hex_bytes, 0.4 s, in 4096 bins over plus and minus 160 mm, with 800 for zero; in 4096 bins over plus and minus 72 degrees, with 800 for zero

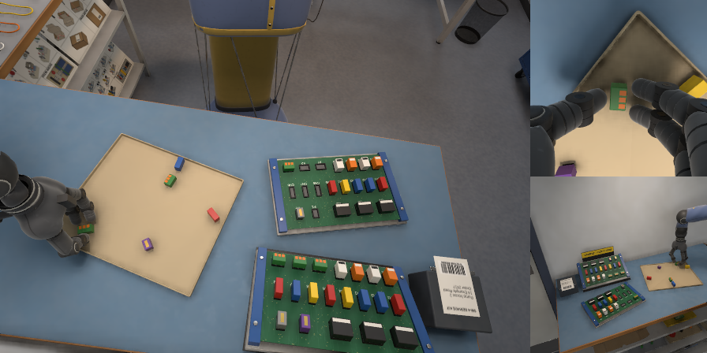R -351 621 157, 0 100 -1, -27 0 96, 25, tips 0 -24 176, 15 23 178, -15 23 178. Camera 657, 8 90 43, 100 -9 0

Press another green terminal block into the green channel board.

80280083C800800800E018008187F48007E77F88007DA7F1
